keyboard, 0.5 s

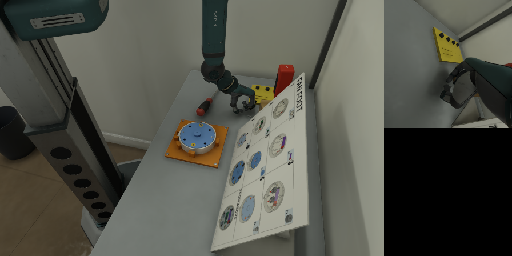R 165 621 678, 10 97 -22, 93 -1 36, 2, tips 18 35 107, 18 58 108, 6 44 70. Base. Camera 632, -4 71 70, 100 5 0

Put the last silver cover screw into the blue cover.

> d21 r4 s19 k18 q18 l11 z4 thumb 0 0 -1 middle 0 0 1
